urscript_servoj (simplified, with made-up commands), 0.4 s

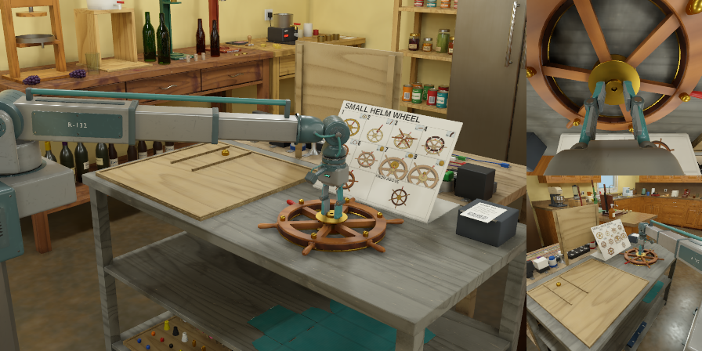R joints 41 86 185 185 0 -86 -43, 679 -539 51, 0 0 -100, -3 100 0, 29. Torso joints 606. Camera -557 -1486 703, 67 66 -33, 70 -72 0
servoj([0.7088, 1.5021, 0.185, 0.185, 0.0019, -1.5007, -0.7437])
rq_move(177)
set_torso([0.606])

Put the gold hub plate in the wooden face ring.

servoj([0.7088, 1.4914, 0.186, 0.186, 0.0019, -1.4902, -0.7437])
rq_move(204)
